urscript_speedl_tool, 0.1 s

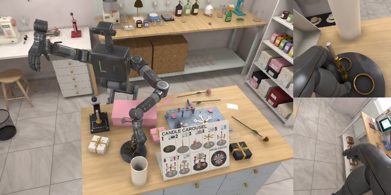R -610 732 1099, 0 100 0, -21 0 -98, 96, tips 15 -12 123, 21 106 124, 4 106 125, -13 107 122, -28 104 102. L -54 1146 791, -31 93 -22, -58 0 81, 14, tips 14 -27 124, 15 -67 126, 6 -44 72, -10 -41 64, -22 -39 58. Base. Camera 1186, 1 67 74, 100 -2 0

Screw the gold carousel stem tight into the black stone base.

speedl(in_tool([0.000, 0.000, 0.000, 0.00, 0.00, 0.00]), a=5) # right
rq_move(0) # right
set_thumb([0.000, 0.000, 0.000]) # right
set_index([0.000, 0.000, 0.000]) # right
set_middle([0.000, 0.000, 0.000]) # right
set_ring([0.000, 0.000, 0.000]) # right
set_little([0.000, 0.000, 0.000]) # right
speedl(in_tool([-0.001, 0.011, -0.004, 0.59, -0.03, -1.46]), a=5) # left
rq_move(218) # left
set_thumb([0.000, 0.000, 0.000]) # left
set_index([0.000, 0.000, 0.000]) # left
set_middle([0.003, 0.006, 0.012]) # left
set_ring([0.000, 0.012, 0.002]) # left
set_little([0.000, 0.000, 0.000]) # left
set_base([0.000, 0.000, 0.00])
